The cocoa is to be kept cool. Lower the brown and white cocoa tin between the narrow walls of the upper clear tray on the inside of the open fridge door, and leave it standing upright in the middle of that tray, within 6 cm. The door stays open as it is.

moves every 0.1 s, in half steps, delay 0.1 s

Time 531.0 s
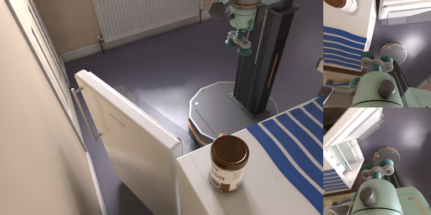C546 R479576456500600500461500592040e505516523 L537587379500600499461501592040e550501447

hold
L497504486500496500500
L492510464500492500500
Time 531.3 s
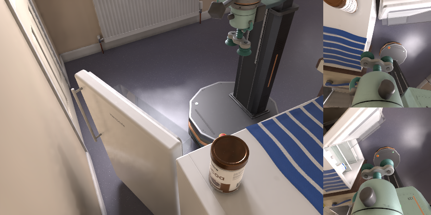C546 R479576456500600500461500592040e505516523 L536587378500600499460501592040e550501446

L486518437500488500500
L481526415500482500500
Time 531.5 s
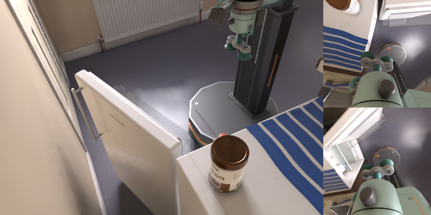C546 R479576456500600500461500592040e505516523 L535588372500600499456501590040e550503440

L478530403500478500500
L476530399500478500500
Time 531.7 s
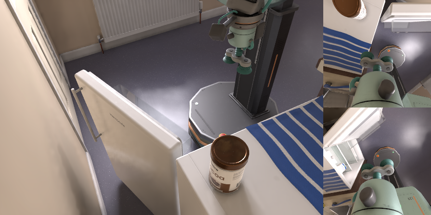C546 R479576456500600500461500592040e505516523 L533592361500600500449500586040e550506429

L476530399500478500500
L478530399498478500500
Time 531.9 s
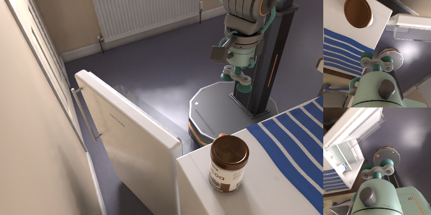C546 R479576456500600500461500592040e505516523 L530595350501600501442500581040e552511418

L478528403498480502500
L479524413498482502500
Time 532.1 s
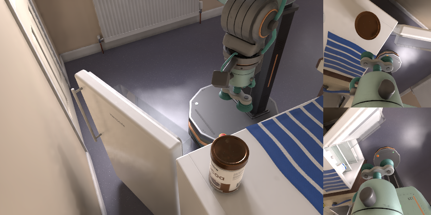C546 R479576456500600500461500592040e505516523 L528598339500600500436500577040e554518408

L484520431498488500500
L489514453
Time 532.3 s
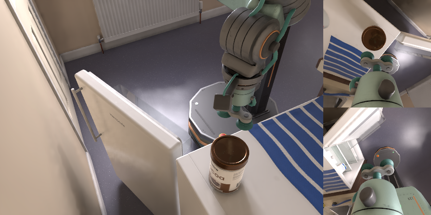C546 R479576456500600500461500592040e505516523 L526600331501600500432500573040e555524400

L492506474
L497500490
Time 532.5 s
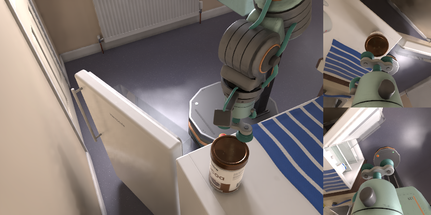C546 R479576456500600500461500592040e505516523 L525601328501600500432500573040e556527397

L500500498
hold
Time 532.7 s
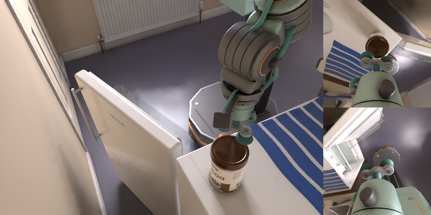C546 R479576456500600500461500592040e505516523 L525601328500600500432500573040e556527397

hold
L498518498500500500460
L496538496
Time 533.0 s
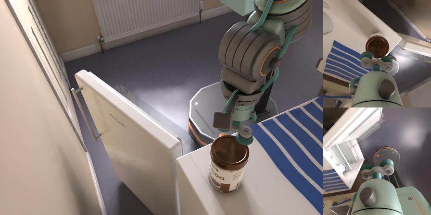C546 R479576456500600500461500592040e505516523 L525602327500600500432500573040e556528397

L496550496
L498552496
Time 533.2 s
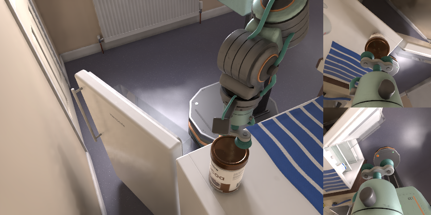C546 R479576456500600500461500592040e505516523 L524607327500600500432500573000e554531395

L500540498
L500526500
